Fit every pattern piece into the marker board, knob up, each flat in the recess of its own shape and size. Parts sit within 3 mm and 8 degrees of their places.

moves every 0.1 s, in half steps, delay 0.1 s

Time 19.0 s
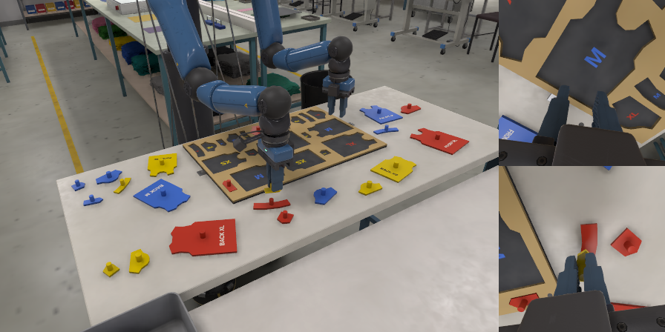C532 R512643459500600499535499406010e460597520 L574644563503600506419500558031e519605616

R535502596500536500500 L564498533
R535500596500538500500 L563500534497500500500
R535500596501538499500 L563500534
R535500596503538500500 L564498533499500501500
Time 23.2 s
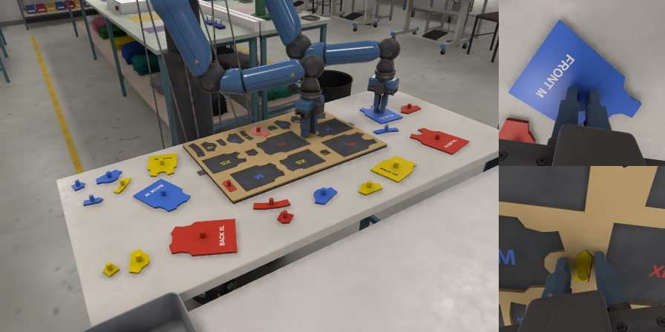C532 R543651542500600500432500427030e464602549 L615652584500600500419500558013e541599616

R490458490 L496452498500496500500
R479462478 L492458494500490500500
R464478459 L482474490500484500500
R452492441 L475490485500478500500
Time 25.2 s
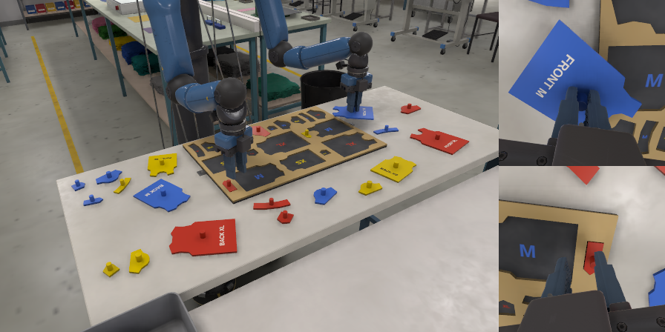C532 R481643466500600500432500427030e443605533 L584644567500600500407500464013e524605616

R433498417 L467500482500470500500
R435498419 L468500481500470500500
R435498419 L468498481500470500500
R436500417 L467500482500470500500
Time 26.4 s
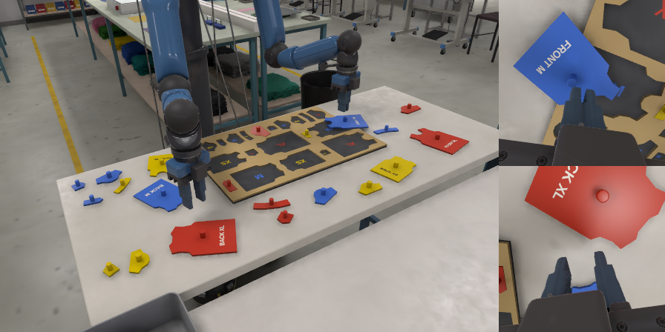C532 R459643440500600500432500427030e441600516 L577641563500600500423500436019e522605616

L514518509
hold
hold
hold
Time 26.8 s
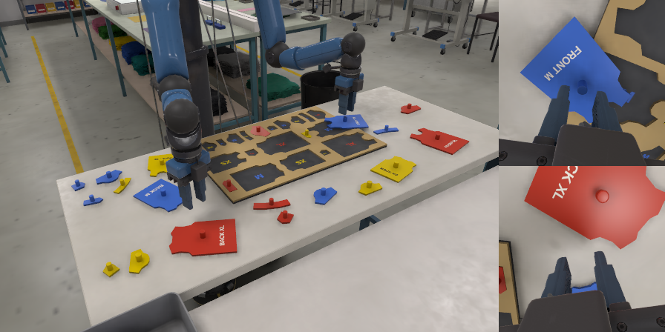C532 R460643440500600500432500427030e441600516 L579643564499600500423499436030e522605616

hold
hold
L500514500
L499530499
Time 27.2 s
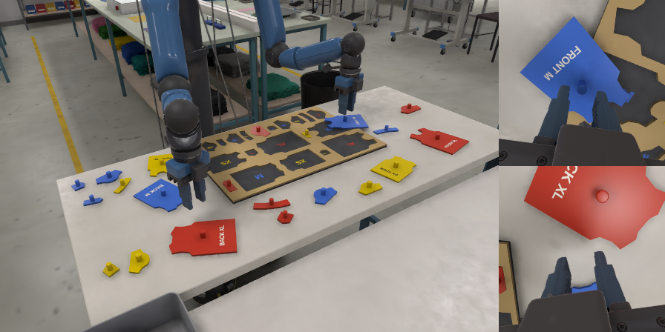C532 R460643440500600500432500427030e441600516 L579644564500600500423500436030e522605617

L497534500
L500530500
L500522500
L500512500
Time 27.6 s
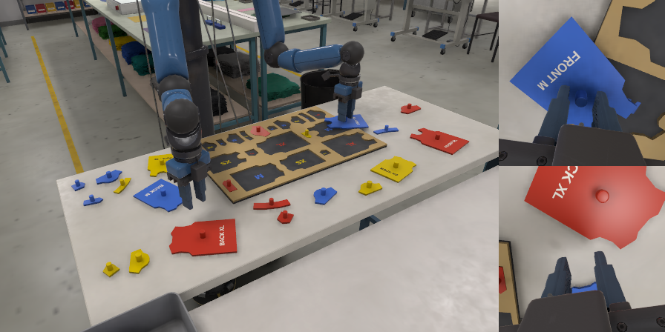C532 R460643440500600500432500427030e441600516 L578651564499600500423499436030e521605617

L500504500
hold
L500500500500500500470
hold
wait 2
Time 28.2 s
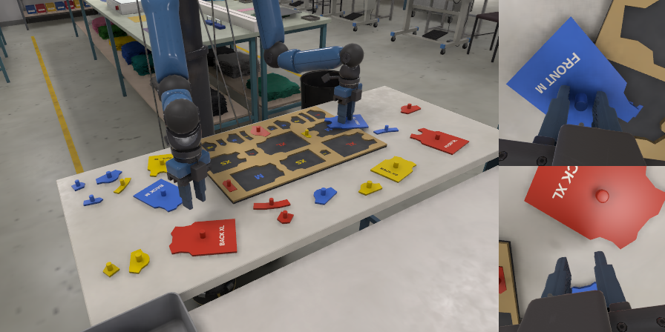C532 R460643440500600500432500427030e441600516 L579652564499600500423499436023e521605618

hold
hold
L500496500
L499476501
L499456501
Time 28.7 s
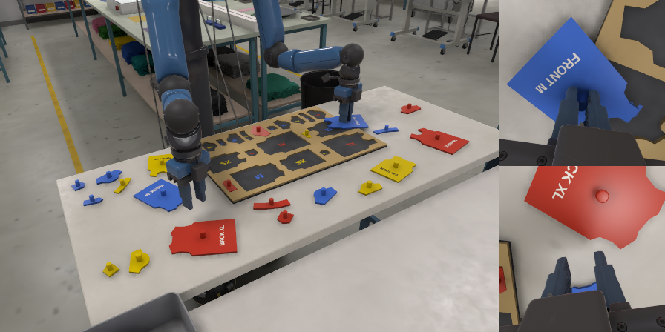C532 R460643440500600500432500427030e441600516 L578651564499600500423499436013e521605617

L494452497500496500500
L487458493500490500500
L476476487500480500500
L467492482500472500500
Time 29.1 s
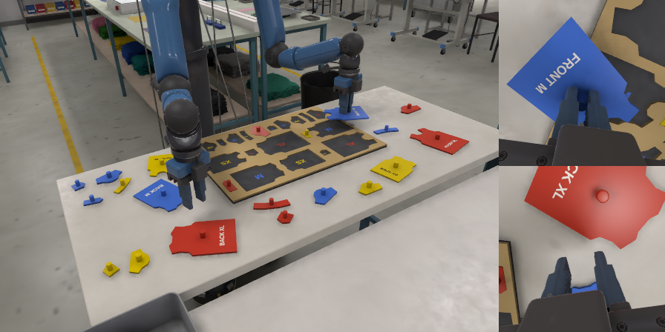C532 R460643440500600500432500427030e441600516 L577641563500600499427500431013e521605616

L460498478500468500500
L458498476500464500500
L460500478500466500500
L462502480500470500500
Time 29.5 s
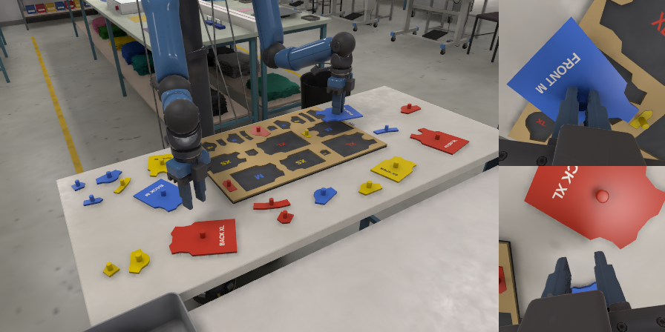C532 R460643440500600500432500427030e441600516 L568641558500600500447500415013e518606616

L472506485500478500500
L483514491499486501500
L493534496
L497550500
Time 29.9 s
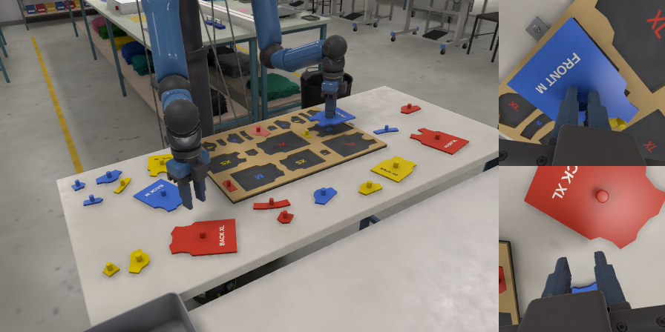C532 R459643440500600500432500427030e441600516 L563644555500600500460500408013e516606617

L499534501500500500500
L500510500
hold
hold
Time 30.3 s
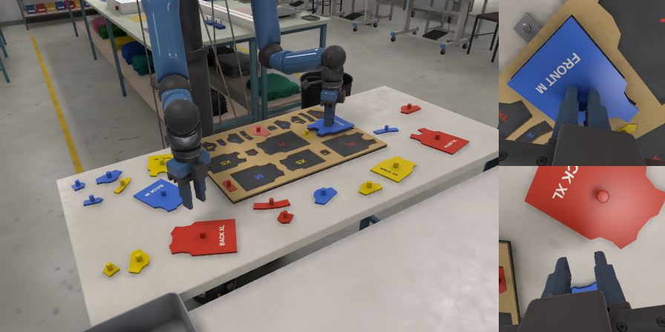C532 R460643440500600500432500427030e441600516 L562650555500600500460500408013e516606618

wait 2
L501502501
L501506501
L501510501
L500510500
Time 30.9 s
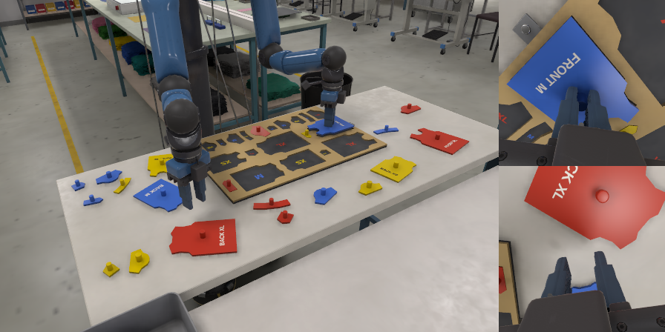C532 R460643440500600500432500427030e441600516 L563651555500600500460500408013e516606618

L500508500
L499506501500500500517
hold
hold
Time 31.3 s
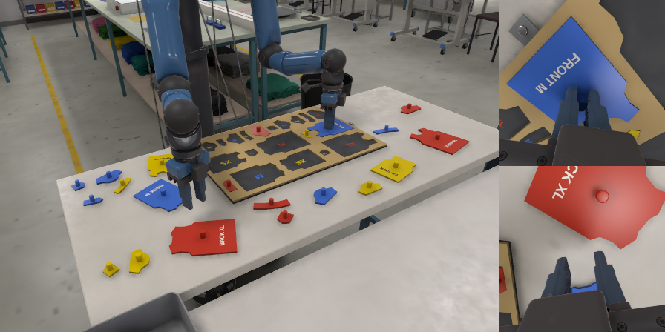C532 R460643440500600500432500427030e441600516 L563653555500600500460500408014e516606618

hold
R499500499 L500496500
R493500493 L500482500
R485500484 L503466500
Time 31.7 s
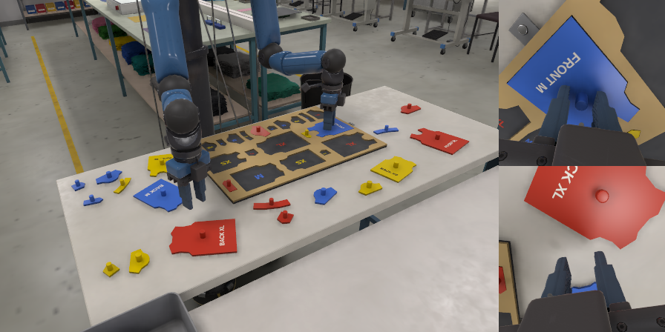C532 R459643440500600500432500427030e441599516 L563652555500600500460500408030e516606618

R474500470 L514460498
R466498455 L528462495
R459500445 L554476493
R455500441 L577492491
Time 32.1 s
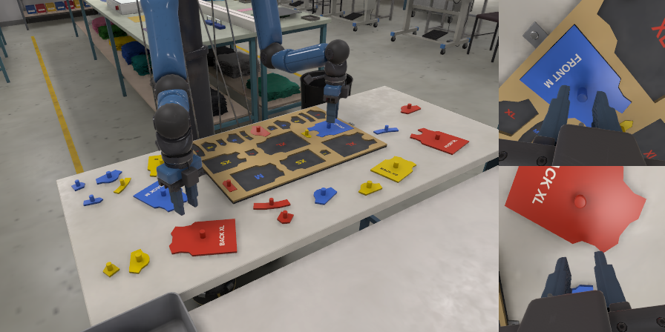C532 R453643432500600500432500427030e439596508 L567644554500600500460499408030e520605614

R452500441 L594500489
R452498441 L604500488
R454498439 L606500488
R452498441 L604500488
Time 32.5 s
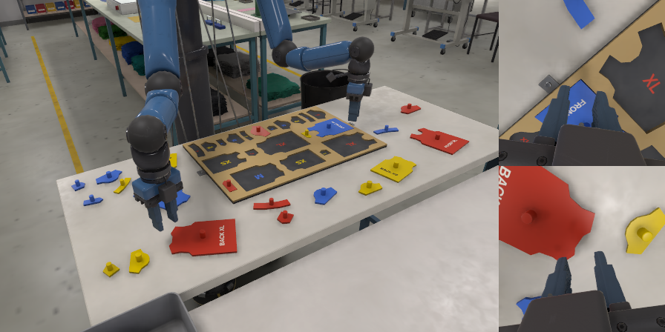C532 R442643418500600501432500427030e436588496 L589644552499600500460500408030e534599605

R455498446 L595498487
R462502451 L584500490
R471514464 L562514493
R482522478 L537524495
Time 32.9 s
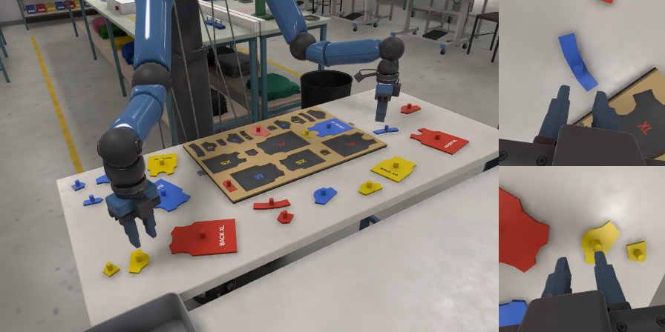C532 R433644407500600501432500427030e433578485 L609644549499600500460500408030e547591598

R492516491 L517518498
hold
hold
hold
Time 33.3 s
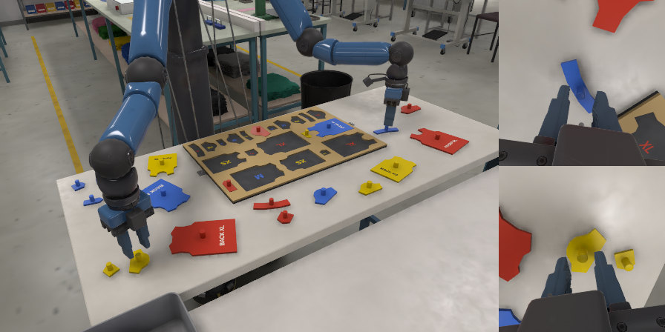C532 R432647405500600500432500427030e432577484 L612648549500600500460500408030e549590598

hold
hold
R501514499 L500512500
R500526500 L500522500
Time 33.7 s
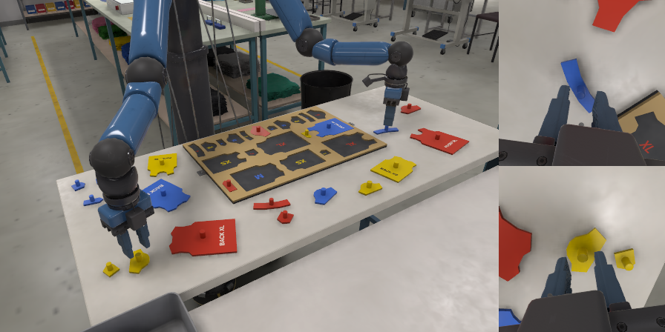C532 R432648405500600500432500427030e432576484 L612649549500600500460500408030e549590598

R500526500 L500526500
R500524500 L500524500
R500518500 L500518500
R500510500 L501510501
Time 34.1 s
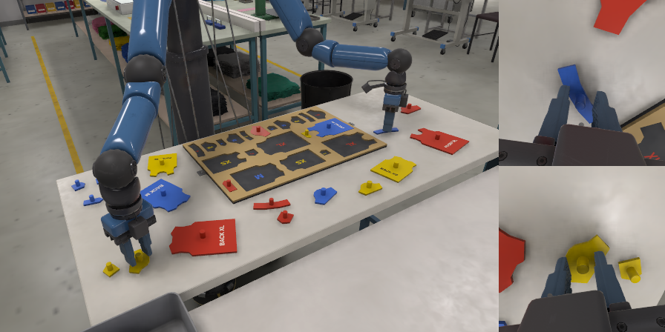C532 R432654405500600500432500427030e432574482 L612654549500600500460500408030e549590598

hold
L500500500
R500500500499500499470 L500498500500500500470
hold
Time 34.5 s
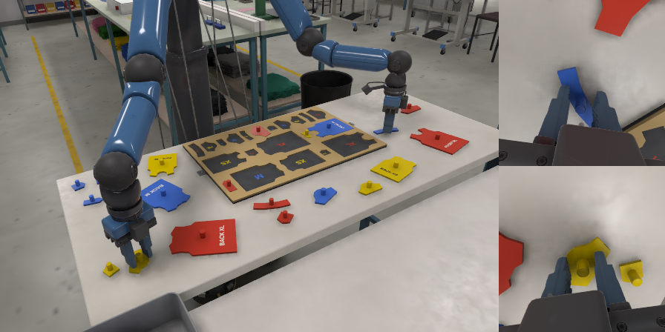C532 R432654405500600500432500427030e432574482 L612654549500600500460500408030e549590598

hold
hold
hold
R499498501
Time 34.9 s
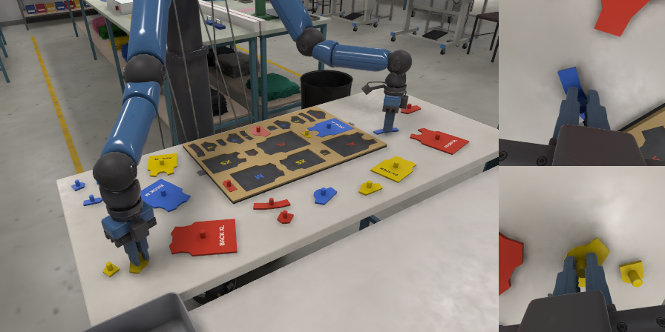C532 R432654405500600500432500427012e432575482 L612654549500600500460500408011e549590598

R499494501 L500496500
R500476500 L500478500
R501456501 L499458501
R504452513 L493452504500504500500
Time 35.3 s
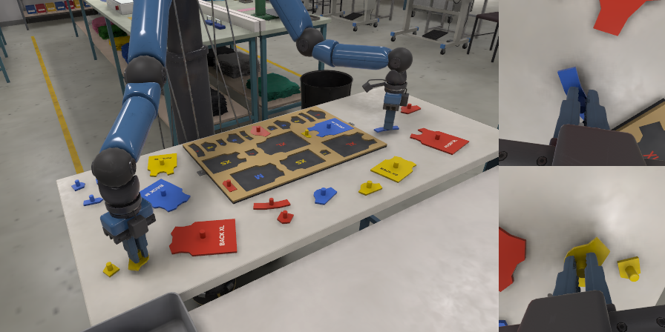C532 R432649405500600499432500427012e432577484 L612650549500600500460500408010e549590598

R506460530501498501500 L484458507500508500500
R511476553501496501500 L473476512500516500500
R516492575500494500500 L460492519500522500500
R518500593500492500500 L453500523500526500500
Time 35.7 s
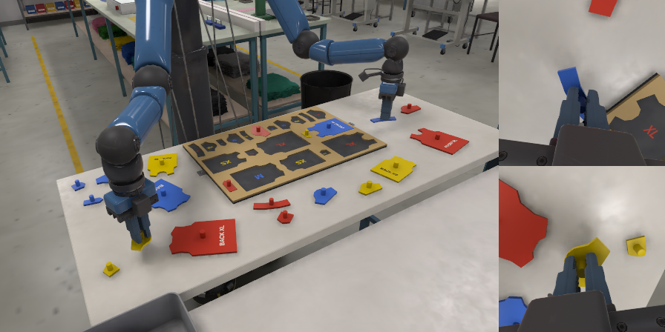C532 R434644416500600499434499425012e433588496 L606644551500600500450500413010e544594601

R520500600501492499500 L450500523501528501500
R522502603501492499500 L448500524501528501500
R525502603503492500500 L447500525500530500500
R524502601501492501500 L448500524500530500500
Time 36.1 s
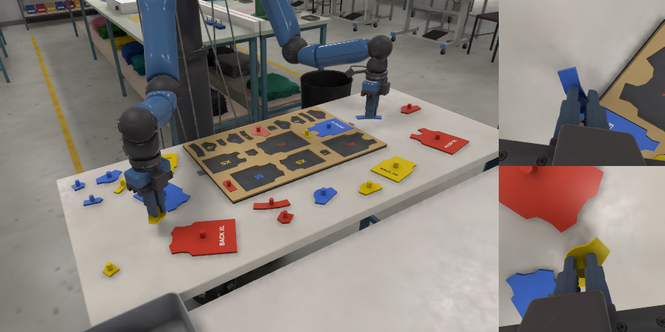C532 R439643438500600499438500421012e435600516 L595644556500600500432500427010e535600607

R522502603500492500500 L447500522500528500500
R522502603501492499500 L447500522500528500500
R522502603501492499500 L447500525501530501500
R522502603503492500500 L447500525501530501500
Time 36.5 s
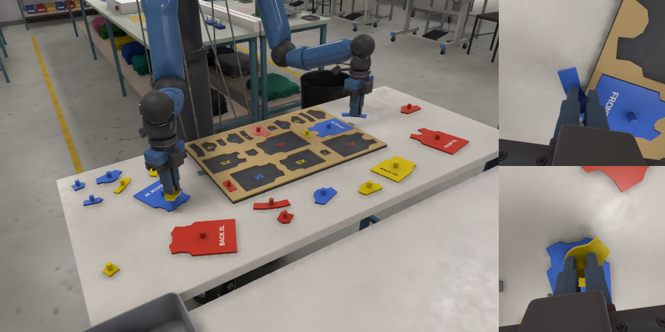C532 R444644460500600499443499418012e434606537 L583644562500600500417500444010e525604614

R524500601503492500500 L447500522500528500500
R522500600500492500500 L447500522500528500500
R522502600500492500500 L448500524500530500500
R524502601501492499500 L448500524500530500500
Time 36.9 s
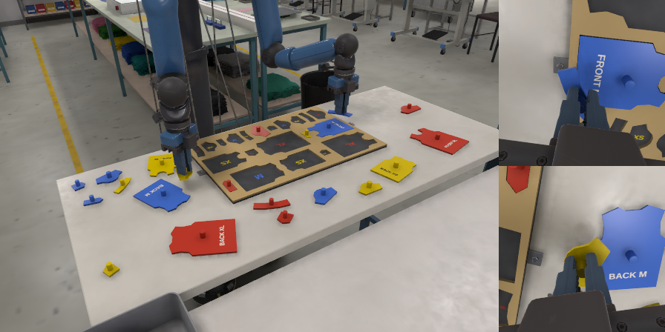C532 R449644483500600499449499414012e431607558 L571644567501600500407500464010e516606621

R524500601501492499500 L448500524501528501500
R522500600501492499500 L447500525501528501500
R522500600501492499500 L446500524500530500500
R522500600500492500500 L447500522499530501500
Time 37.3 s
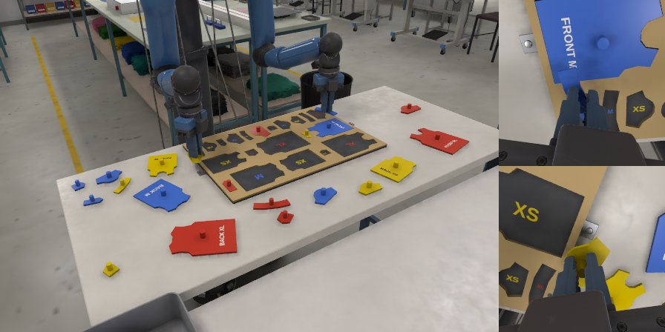C532 R455644505500600500454500411012e421604576 L560644572501600500401501486010e508607629

R522502600500492500500 L448500524500528503500
R521502593501494499500 L451500521501526501500
R519502581501494499500 L457500519500524500500
R514508558 L468506513500518500500
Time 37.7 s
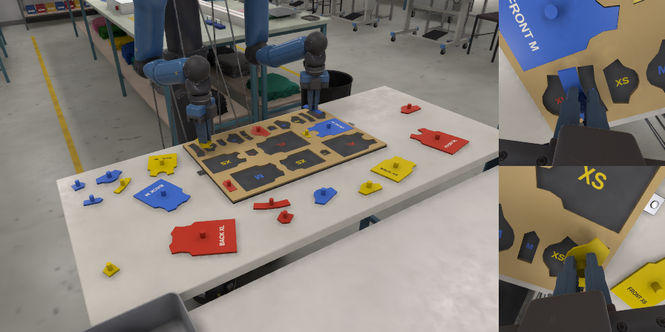C532 R459644525500600499459499409012e403598581 L549644577500600500400500506010e501607637

R509516536501498499500 L481514507500510500500
R507526516 L491526503
R504532504 L499532501
R503522500 L501522501
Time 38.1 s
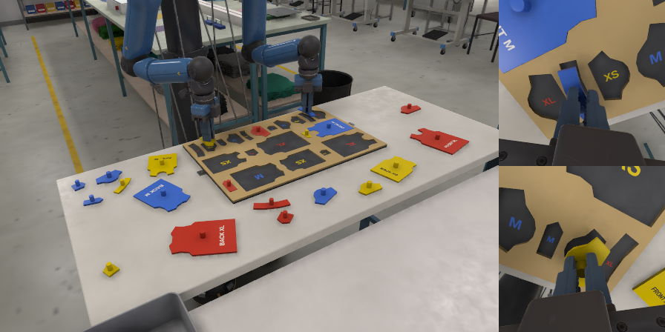C532 R460649530500600500460500409012e397596580 L546649578500600500401500511010e499607640

hold
hold
hold
R500504500 L500502497
R501508501 L502506496
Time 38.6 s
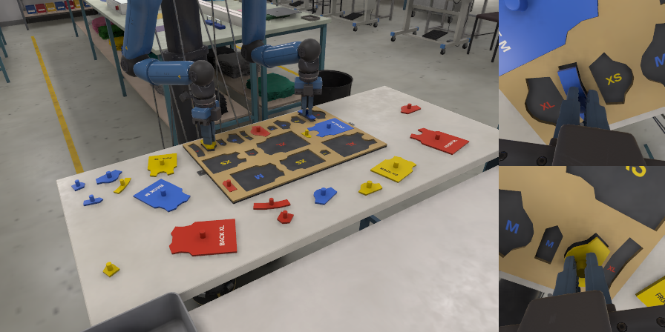C532 R460650530500600500460500409012e397596580 L546650578500600500401500511010e499607640

R501510501 L501510499
R500510500 L500512500
R500508500 L500510500
R500506500500500500518 L500506500500500500520
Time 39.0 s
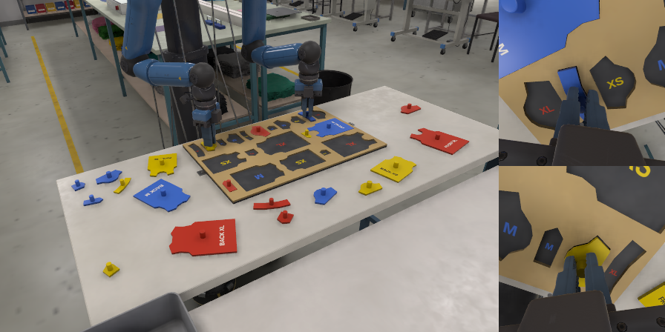C532 R460652530500600500460500409012e397596580 L547652578500600500401500511010e499607641

hold
hold
hold
hold
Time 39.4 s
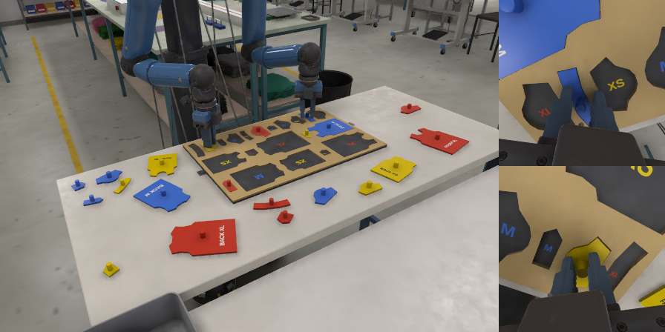C532 R460653530500600500460500409030e397596580 L547653578500600500401500511030e499607641

hold
R500496500 L500496500
R500482500 L500482500
R500464497 L500466500
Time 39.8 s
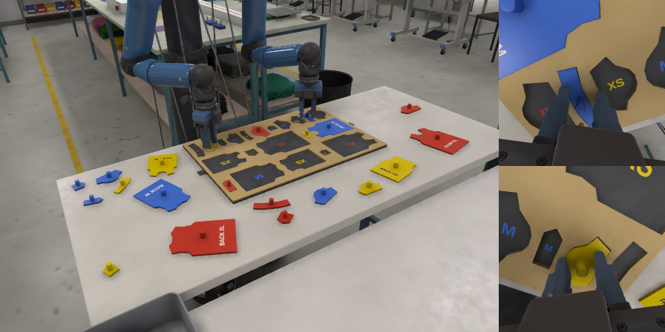C532 R460651530500600500460500409030e397596580 L547651578500600500401500511030e499607640

R498458486 L500460500
R495462472500502500500 L500462500
R492476447500508500500 L500476500
R487492425501510501500
